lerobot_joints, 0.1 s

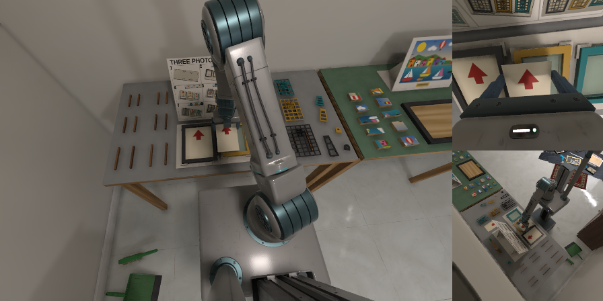R joints -21 44 -10 120 27 11 -11, 501 89 60, 12 0 -99, -1 -100 0, 99. Torso joints 615. Base. Head -6 62. Camera -13 143 798, 47 -5 -88, -10 -99 0
{"j1.pos": -20.6, "j2.pos": 43.9, "j3.pos": -9.8, "j4.pos": 119.9, "j5.pos": 26.6, "j6.pos": 11.4, "j7.pos": -11.2, "grip.pos": 90, "t1.pos": 615.4, "forward.pos": 0.0, "left.pos": 0.0, "turn_left.pos": 0.0, "pan.pos": -5.9, "tilt.pos": 62.1}

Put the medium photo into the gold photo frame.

{"j1.pos": -13.8, "j2.pos": 44.4, "j3.pos": -7.5, "j4.pos": 120.0, "j5.pos": 24.9, "j6.pos": 9.7, "j7.pos": -15.3, "grip.pos": 81, "t1.pos": 615.5, "forward.pos": -0.2, "left.pos": 0.0, "turn_left.pos": 0.0, "pan.pos": -6.0, "tilt.pos": 62.1}
